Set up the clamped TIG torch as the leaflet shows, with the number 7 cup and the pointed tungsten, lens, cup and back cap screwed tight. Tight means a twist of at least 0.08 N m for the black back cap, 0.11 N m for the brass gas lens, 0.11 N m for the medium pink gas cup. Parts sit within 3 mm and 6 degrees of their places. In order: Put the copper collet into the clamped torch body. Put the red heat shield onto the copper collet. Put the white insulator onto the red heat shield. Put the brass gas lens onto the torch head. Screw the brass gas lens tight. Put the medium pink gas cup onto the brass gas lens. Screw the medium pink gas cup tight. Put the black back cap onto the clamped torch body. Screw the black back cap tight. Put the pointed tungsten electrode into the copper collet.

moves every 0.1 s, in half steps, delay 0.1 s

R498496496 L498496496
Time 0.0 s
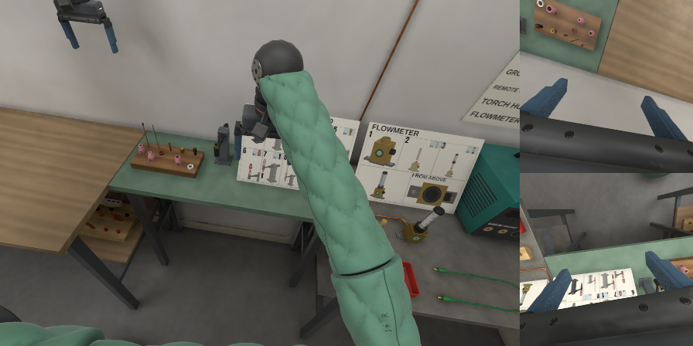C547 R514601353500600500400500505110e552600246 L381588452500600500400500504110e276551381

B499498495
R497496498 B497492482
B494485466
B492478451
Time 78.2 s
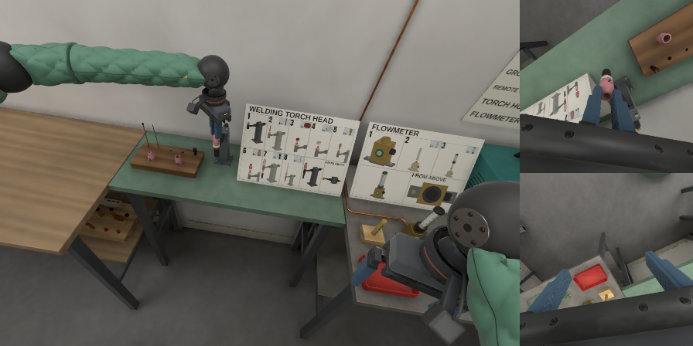C547 R565601279500600500408500539110e564601165 L478634413500600500443500582015e351579395

L497498498500536500500
L497498498500510500500
L497498498
L497498498500484500500
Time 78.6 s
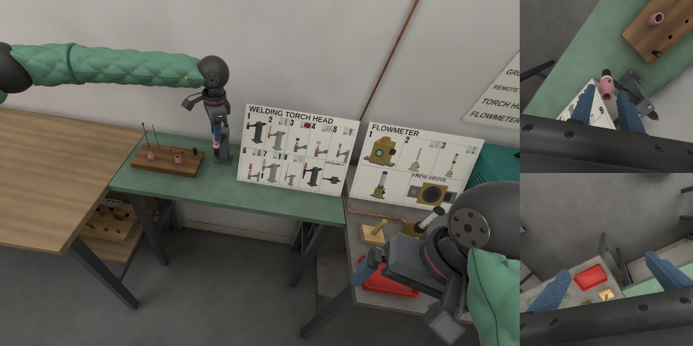C547 R565601279500600500408500539110e564601165 L478634413500600500465500594033e351579395

L497500498500454500500
L497500498500424500500
L498500499500402500500
L498500499500392500500e515494495
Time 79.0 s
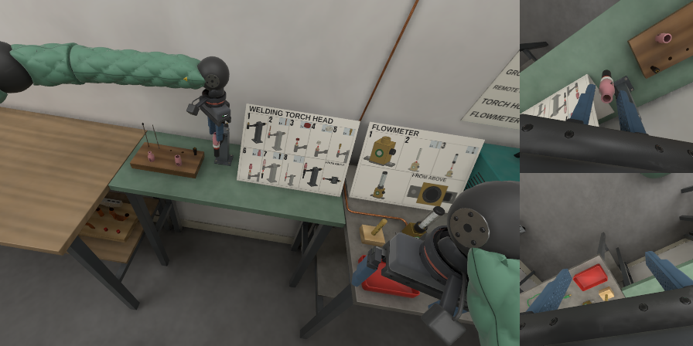C547 R565601279500600500408500539110e564600165 L478635412500600500424500565033e351578395

L496500500500390500500
L496498500501390498500
L497500498501388498500
L497502498498390499500e516496496
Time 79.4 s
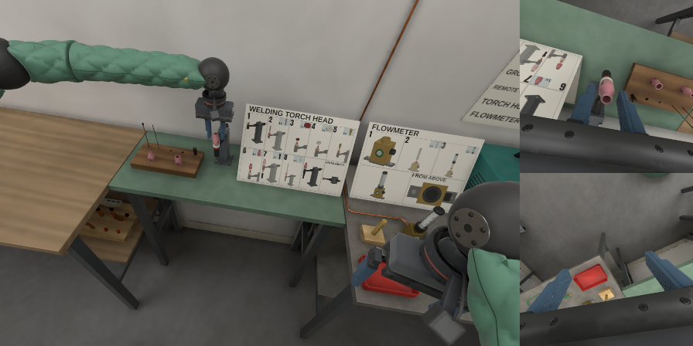C547 R565601279500600500408500539110e564601165 L478635413500600500400500500033e351576394

L498502499498388499500
L498500499500388500500
L497500498500388500500
L497500498500390500500
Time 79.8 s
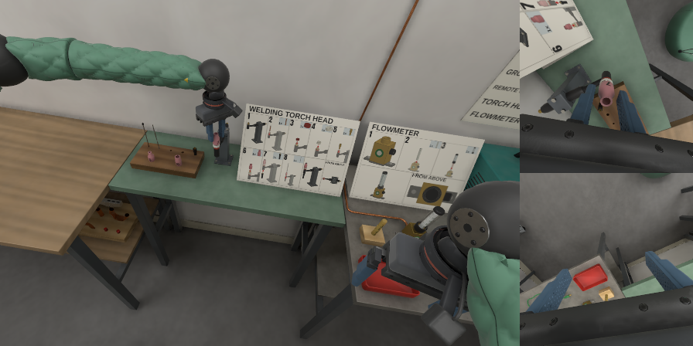C547 R565601279500600500408500539110e564601165 L478636412500600500432500426033e352574394

L496500500500390500500e517490494
L496500500500388500500
L498500499501388498500
L498500499500388500500
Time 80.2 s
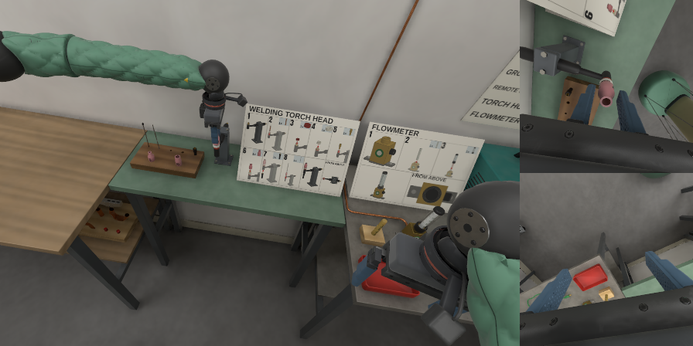C547 R565601279500600500408500539110e564601165 L478637413500600500507500400033e352570393

L497500498500390500500e520490493
L497500498500390500500
L497500498500390500500
L498500499500390500500
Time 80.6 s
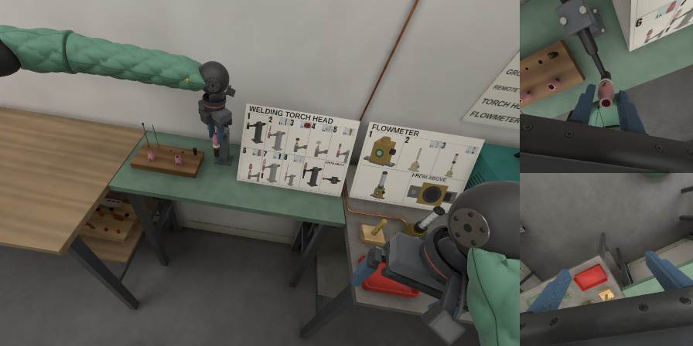C547 R565601279500600500408500539110e564601165 L478638412500600500583500445033e352566392

L496502500500388500500e523488493
L497500498500390500500
L498498499500390500500
L498498499500388500500
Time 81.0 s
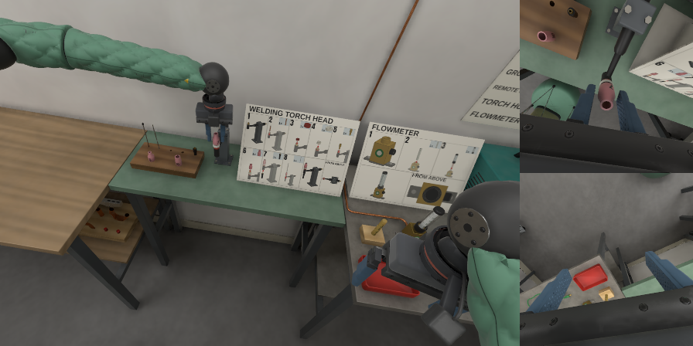C547 R565601279500600500408500539110e564601165 L478639413500600500597500524033e353561390

L497498498500394500500e525482489
L497496498500406500500
L497496498500426500494
L496498500500462500500
